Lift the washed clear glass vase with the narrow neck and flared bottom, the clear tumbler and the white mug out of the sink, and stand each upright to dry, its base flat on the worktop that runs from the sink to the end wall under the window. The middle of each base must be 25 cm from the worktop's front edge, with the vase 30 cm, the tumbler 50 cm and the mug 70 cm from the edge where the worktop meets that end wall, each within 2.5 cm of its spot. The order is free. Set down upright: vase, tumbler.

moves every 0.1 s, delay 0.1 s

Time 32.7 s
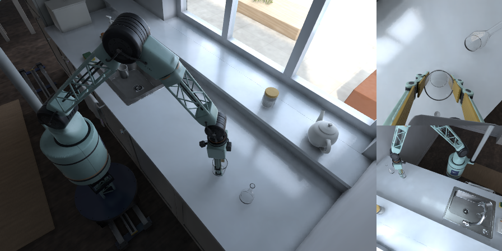C553 R546774391516599496477500403074e456602412

R500501500500500499532
hold
hold
hold
hold
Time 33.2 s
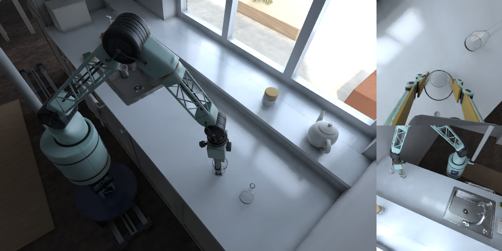C553 R546774391517599496477500403074e455602411

hold
hold
hold
hold
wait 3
R497485501
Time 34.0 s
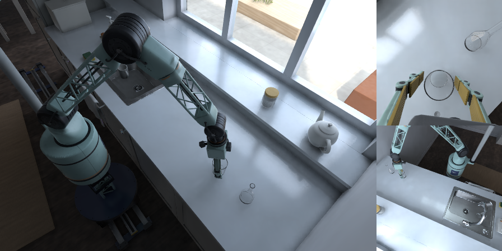C553 R546774391517598496477500403107e455602411

R492470503
R481460511500497501500
R469464521500494502500
R458474533500491503500
R449485541501488504500
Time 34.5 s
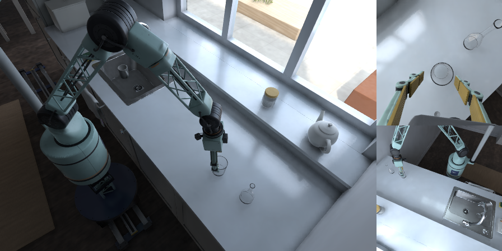C553 R536758398517598497482500402107e440587418

R448496545501486505500
R447499547501486506500
R449502550501485506500
R451504551501484506500
R452506553500484505500
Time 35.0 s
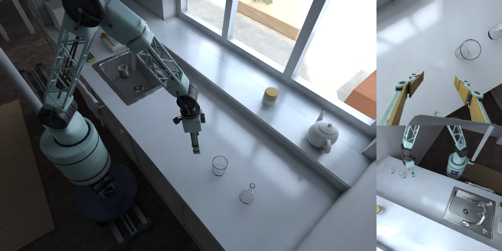C553 R511756420513599499505499400107e429578428

R454507554500483505500
R455508554501483505500
R455508554501483505500
R454507554501483505500
R454506553501483505500
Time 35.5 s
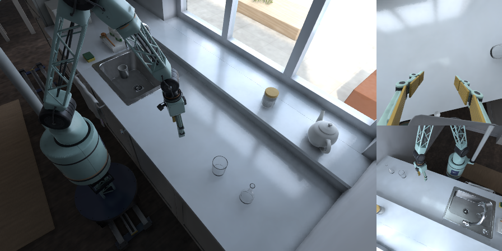C553 R487759449507600500535497406107e420573444

R453506552501484504500
R452506553501484504500
R453506552501484504500
R454506550501484504500
R456505548502485503500
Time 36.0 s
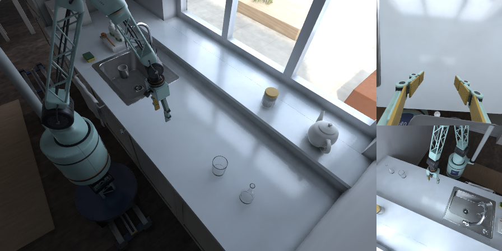C553 R462762477504600499561497421107e411571461

R457505547502486503500
R458505546502486503500
R460506545502486503500
R460506544502486503500
R461506544502486503500
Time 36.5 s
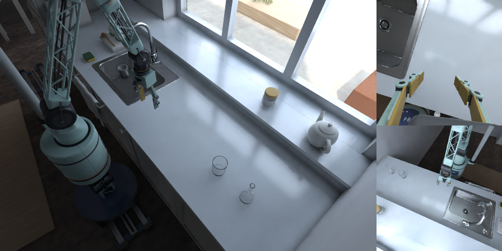C553 R440764502503600498580497440107e402570478

R461506545502486503500
R460506545502486503500
R459506546502486503500
R458506546502486502500
R458506545502486502500
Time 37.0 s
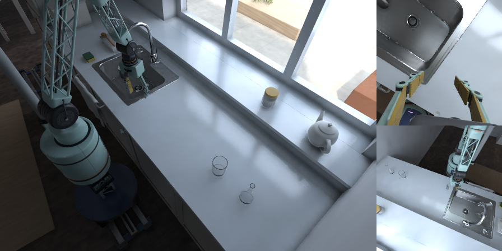C553 R419767526502600498593497462107e391572495

R457506545502486503500
R456506548502485503500
R454507551502484503500
R453507553502484503500
R455506556502484503500
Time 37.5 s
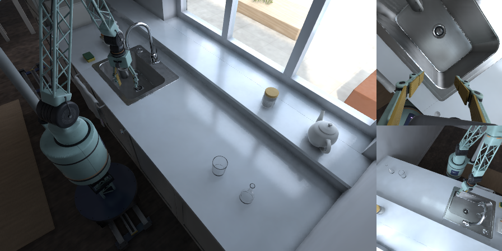C553 R397770551502600498599497489107e377576512

R457505558502484503500
R460507559502484503500
R465509561502485502500
R469511564502484502500
R475514566502484503500
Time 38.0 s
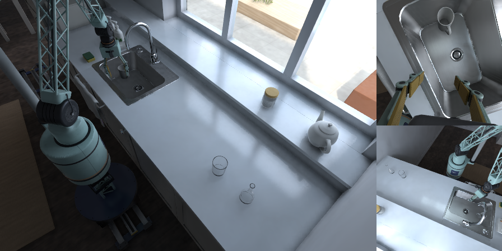C553 R376773581502600498598498518107e362584530

R482517568502484503500
R489521568503484502500
R492524567503484501500
R496526562503485501500
R499527555503486501500
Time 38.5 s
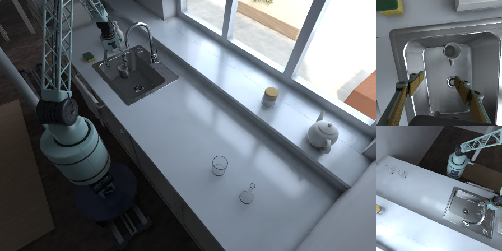C553 R367782616501600497589501546107e357601551

R501526546504489501500
R502525537504491500500
R502523525503494500500
R501520515503496500500
R501512507
